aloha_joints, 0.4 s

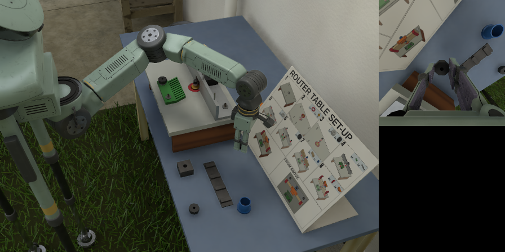R joints -28 111 93 87 69 87 -13, 761 -162 122, 1 -1 -100, -71 -70 0, 31. Torso joints 584. Base. Camera 344 -894 1030, 21 67 -71, 96 -29 1
[-0.491, 1.929, 1.625, 1.519, 1.212, 1.527, -0.221, 0.26, 0.584, 0.000, 0.000, 0.000]

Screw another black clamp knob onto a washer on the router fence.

[-0.594, 1.949, 1.537, 1.532, 1.192, 1.607, -0.473, 0.18, 0.584, 0.000, 0.000, 0.000]
